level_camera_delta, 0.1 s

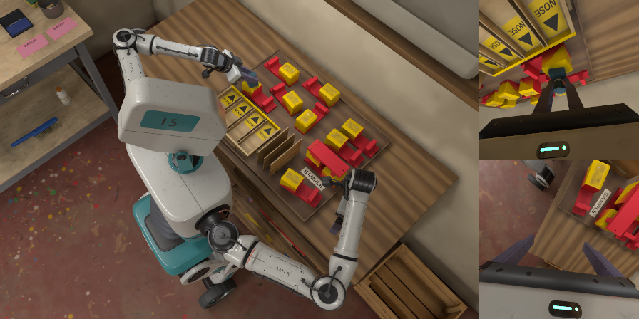R 308 1263 424, 0 100 0, 45 0 89, 128. L 32 1336 1018, 60 76 24, -37 0 93, 28. Base. Camera 1458, -1 90 44, 100 2 0

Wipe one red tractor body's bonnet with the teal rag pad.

R502501500500500500500 L495502506500500501496 B500500500
